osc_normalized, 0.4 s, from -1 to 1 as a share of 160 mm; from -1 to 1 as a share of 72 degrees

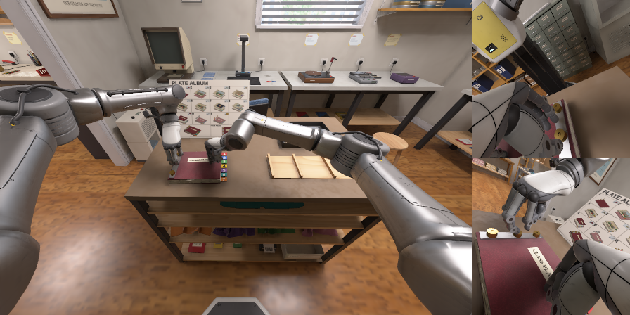R 634 108 43, 0 19 -98, 76 63 12, 0, tips 22 48 87, 18 54 135, 7 47 80, -11 44 72. L 630 260 66, 0 1 -100, 96 28 0, 24, tips 15 -30 134, 26 -73 136, 7 -68 134, -11 -46 63. Base. Head 0 42. Camera 139 0 516, 74 0 -67, 0 -100 0

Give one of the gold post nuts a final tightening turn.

[-0.001, 0.002, 0.000, 0.000, 0.000, 0.000, 1.00, 0.000, 0.000, 0.000, 0.000, 0.000, 0.000, 0.000, 0.000, 0.000, 0.000, 0.000, 0.000, 0.114, 0.009, 0.006, -0.001, 0.000, 0.648, 0.35, 0.004, -0.001, -0.006, 0.000, 0.000, 0.000, 0.000, -0.007, 0.001, 0.007, 0.015, 0.033, 0.000, 0.000, 0.000, 0.000, 0.000]
